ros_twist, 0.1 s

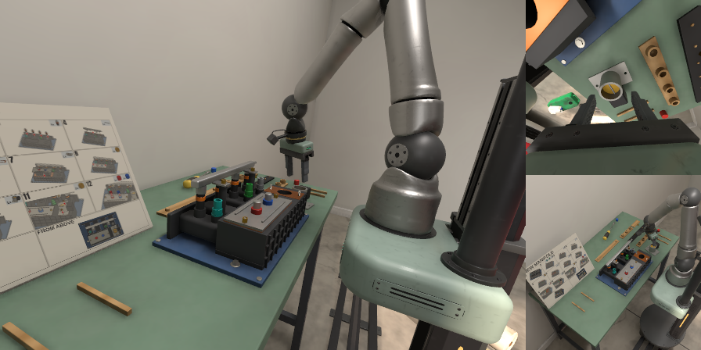R 335 -167 102, -13 -22 -97, 86 -51 0, 62. Base. Camera 135 655 311, 35 -90 -26, -91 -39 12

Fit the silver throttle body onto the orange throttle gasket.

twist: {linear: {x: -0.013, y: -0.006, z: -0.016}, angular: {x: 0.00, y: 0.00, z: 0.00}}
gripper: {position: 0.062}
cmd_vel: {linear: {x: 0.000, y: 0.000}, angular: {z: 0.00}}
